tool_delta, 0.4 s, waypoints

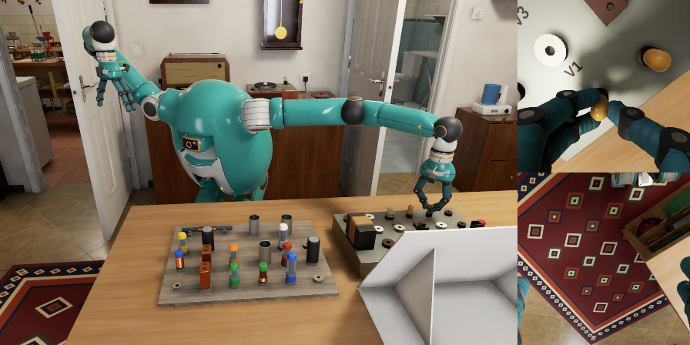R -501 295 1216, 0 100 0, 89 0 -45, 126, tips 0 -75 146, 12 74 147, -12 74 147. L 509 524 916, 0 100 0, -77 0 64, 3, tips 0 10 146, 12 -11 147, -12 -10 146. Base. Camera 610, 0 41 91, 100 0 0

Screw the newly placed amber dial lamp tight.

R500500500 L499499498500500499502t500502500i500498500m500498500 B500499500
